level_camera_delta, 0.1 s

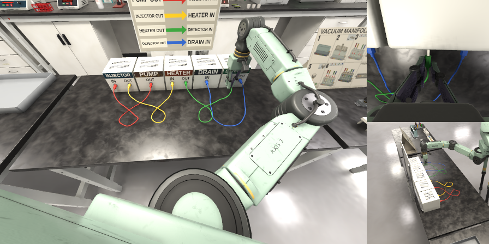R 253 397 561, 1 100 1, 100 -1 9, 12. Base. Head 14 53. Camera 1252, 0 79 61, 100 0 0

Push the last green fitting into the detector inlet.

R499504504499501500488 B500500500 E500500
